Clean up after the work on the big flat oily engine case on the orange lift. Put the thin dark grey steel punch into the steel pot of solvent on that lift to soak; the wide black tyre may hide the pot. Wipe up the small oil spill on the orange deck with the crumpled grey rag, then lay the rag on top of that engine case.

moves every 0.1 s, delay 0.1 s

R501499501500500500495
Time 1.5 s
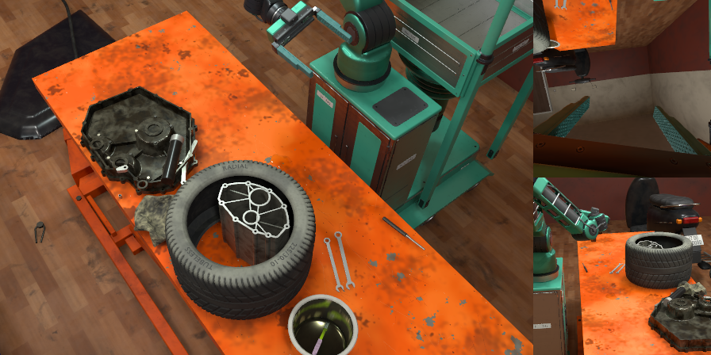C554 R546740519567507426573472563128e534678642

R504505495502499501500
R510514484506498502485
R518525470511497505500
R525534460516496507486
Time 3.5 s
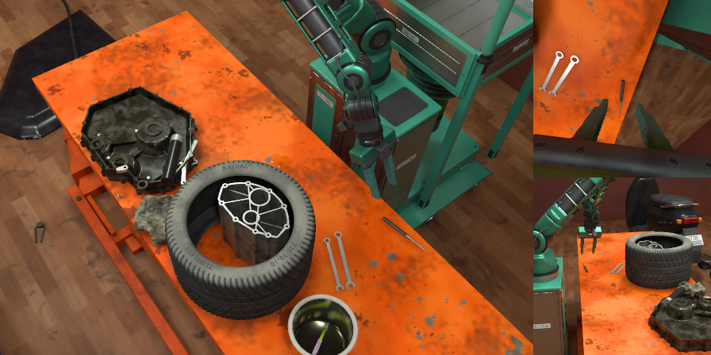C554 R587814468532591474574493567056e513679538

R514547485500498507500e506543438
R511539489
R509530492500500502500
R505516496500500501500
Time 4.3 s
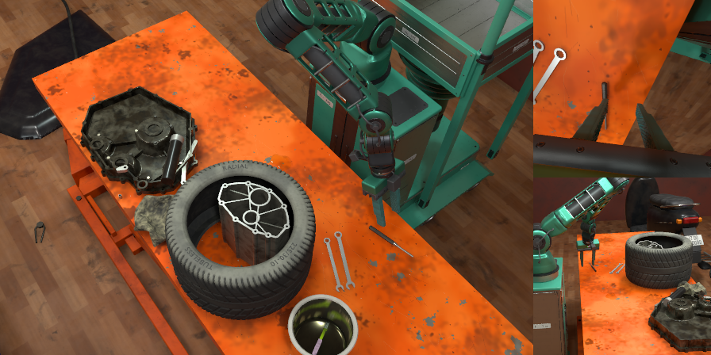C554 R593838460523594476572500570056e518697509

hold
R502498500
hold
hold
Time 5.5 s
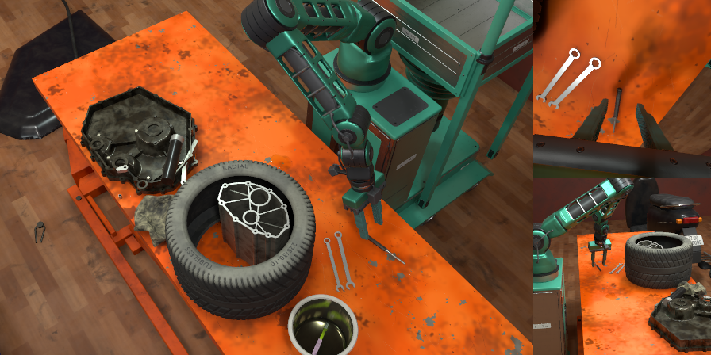C554 R579841450526594477567500574056e509701514

R504515495e495523487
R504509498500500501500e495517492
Re495511496
hold
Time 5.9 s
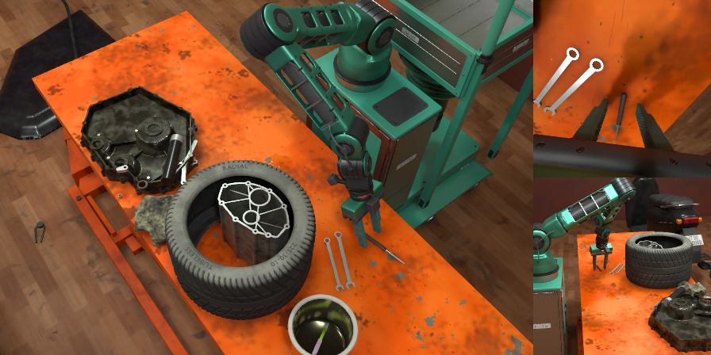C554 R580846448526594477567500574056e509707510

R501499501500500500460
R501499501500500500460
R501499500500500500460
hold
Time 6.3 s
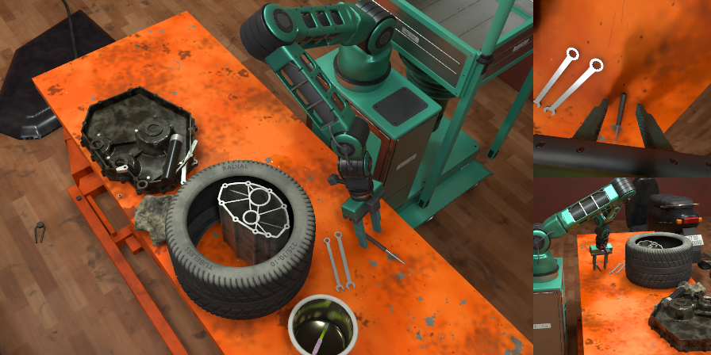C554 R580846448526594477567500574056e509707509

hold
R501499501500500500474
hold
hold
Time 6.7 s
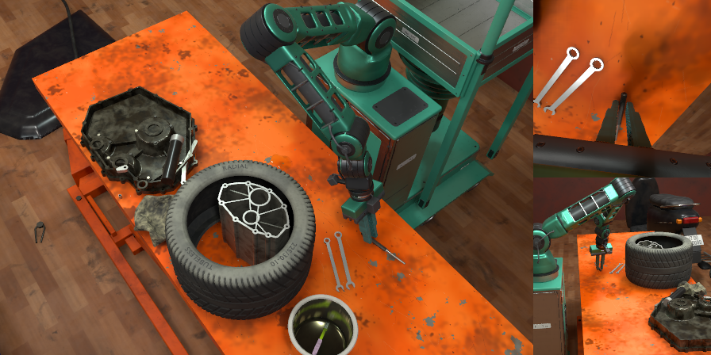C554 R580846448526594477567500574016e509707509

hold
hold
hold
hold
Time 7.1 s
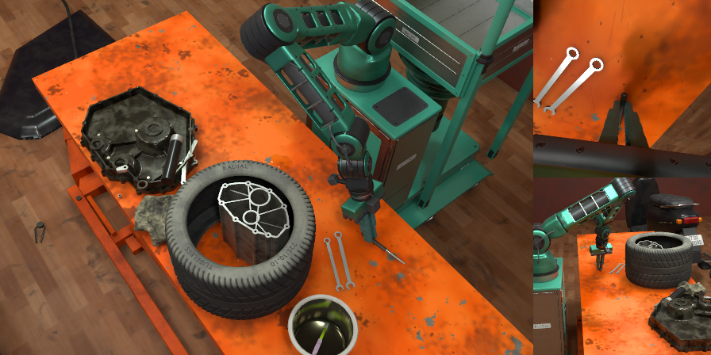C554 R580846448526594477567500574010e509707509

R500485500
R498470498499499501500
R493458491499496505500
R487455482498494509500
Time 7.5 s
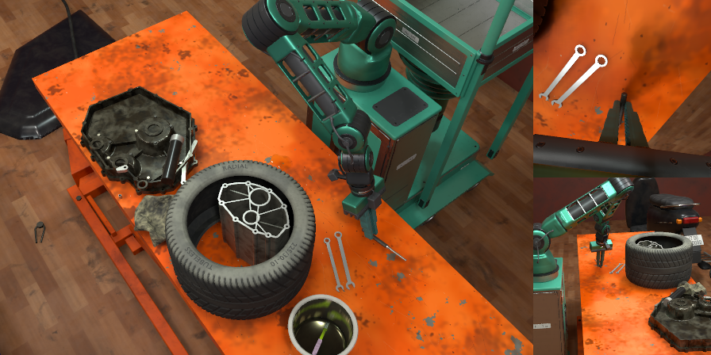C554 R579841447525594477567501574010e510703512

R480455471498491514500
R474457463497488518500
R471459459498487520500e534482489
R470458458498487521500
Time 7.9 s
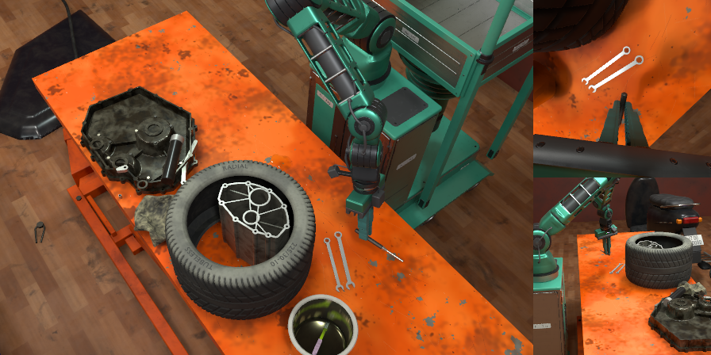C554 R571823437511597476556513582010e522687515

R470458458499487521500
R470459459500486521500
R469459458501486521500
R469459458502487522500
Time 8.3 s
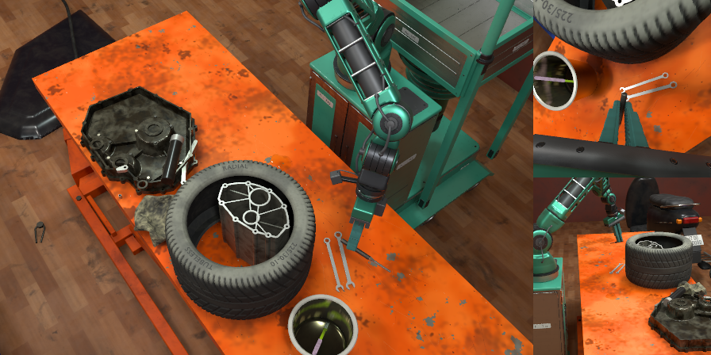C554 R557804417486596476529527592010e539679511

R469460457503487522500
R468463456504487522500
R466468455505487522500
R466471452505487523500
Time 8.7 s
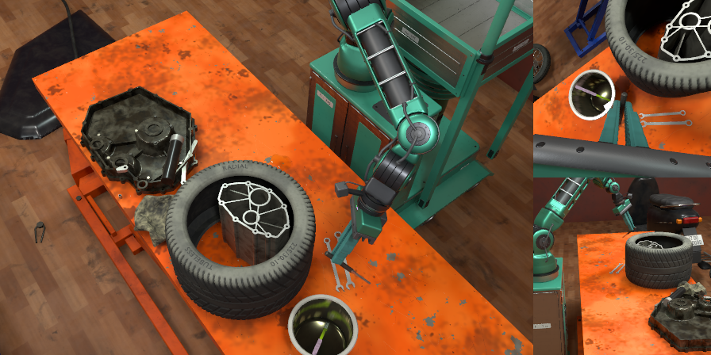C554 R544788400463590476503527596010e556680502

R465477452506488523500
R464482451507488523500
R464489451508489522500
R466493453508490521500
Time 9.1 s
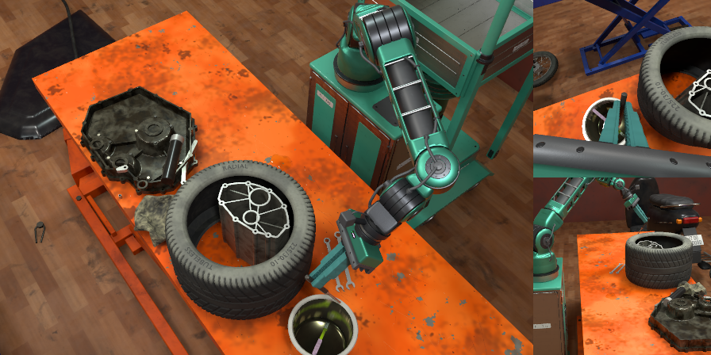C554 R529780380442578477480514597010e573692488

R473498463506492517500
R480501472504494514500
R489500486502497509500
hold
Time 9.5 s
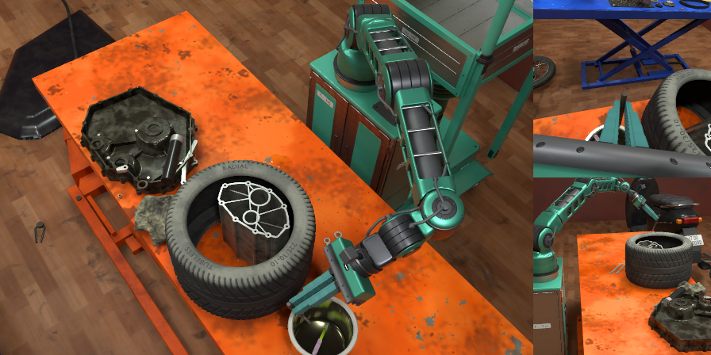C554 R519779366429567477470501595010e585715474

hold
hold
hold
hold
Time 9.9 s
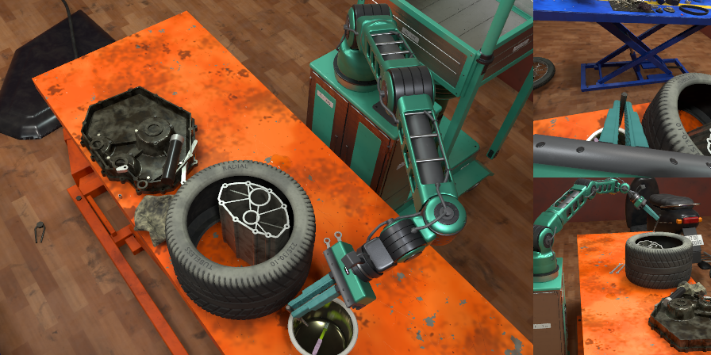C554 R519779365428566477469500595010e587719473

R500501503
hold
hold
hold
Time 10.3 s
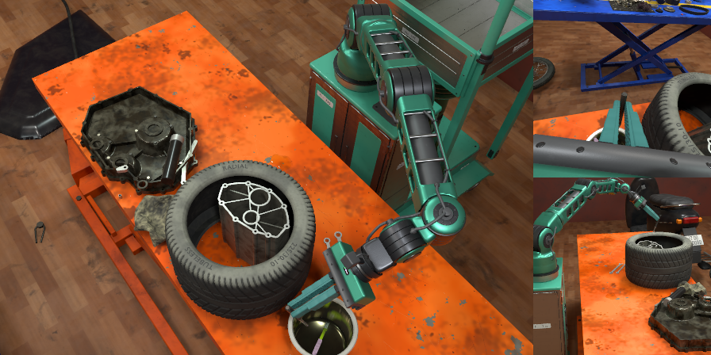C554 R519779365428566477469500595010e586719473

R503514503500500499500
R505529503500499498500
R506541503501499498500e488524491
R507540503501500498500
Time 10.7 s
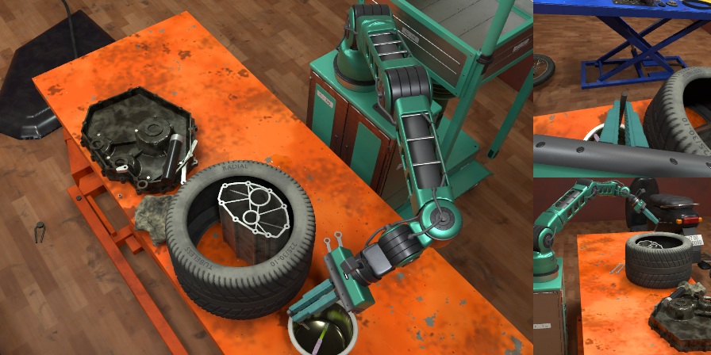C554 R520787365429567477469500595010e585719473

R509543502501500497500
R508539503500500497500
R509538504501500496500
R510535504502500495500
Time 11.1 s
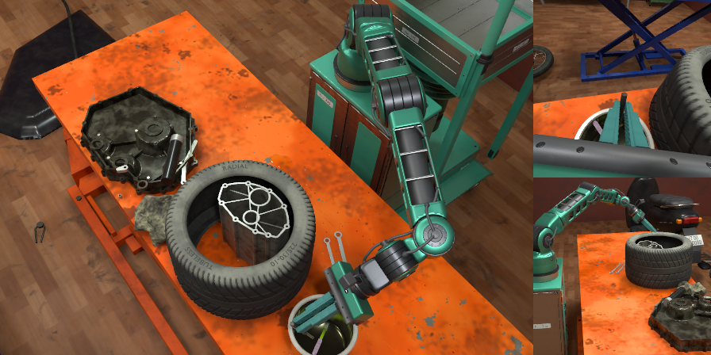C554 R523804366432570477469500595010e583724470

R511532504502500494500
R509528505502500494500
R507521505501500495500
R506517504501500496512
